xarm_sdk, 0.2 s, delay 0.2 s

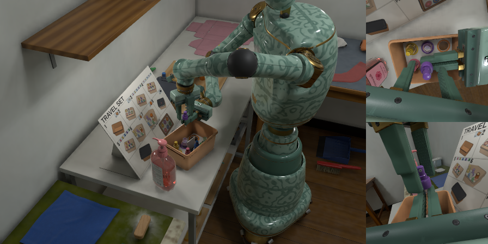R 488 143 941, 71 71 0, 71 -71 -1, 6. L 488 142 976, 2 0 -100, -92 -39 -2, 44. Base. Camera 646 1317 1898, -10 -77 -63, -99 14 -2
right.set_servo_cartesian([488.3, 143.1, 941.2, -84.6, -89.3, -50.4])
right.set_gripper_position(44)
left.set_servo_cartesian([487.9, 141.8, 975.7, -179.0, -0.3, -67.3])
left.set_gripper_position(342)
base.move(0.0, 0.0, 0.0)

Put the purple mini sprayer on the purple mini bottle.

right.set_servo_cartesian([488.2, 143.1, 941.3, -81.6, -89.3, -53.4])
right.set_gripper_position(0)
left.set_servo_cartesian([487.6, 141.5, 968.8, -178.9, -0.4, -67.4])
base.move(-0.1, -0.1, 0.0)
